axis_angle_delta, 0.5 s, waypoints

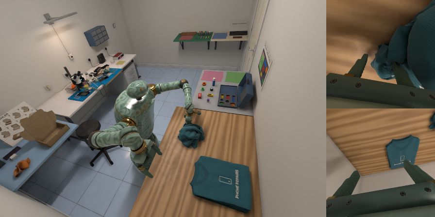R 490 -494 1207, 38 0 -92, -1 100 0, 110. L 505 127 827, -1 0 -100, 0 -100 0, 62. Base. Camera 742 -780 1884, -35 66 -67, 93 35 -14

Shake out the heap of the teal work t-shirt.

right position: 0.0 0.0 0.0
left position: 0.0 0.1 -1.5; rotation: 0.26 -0.86 -0.43 0.4; gripper: 4.1
base: 0.0 0.0 0.0
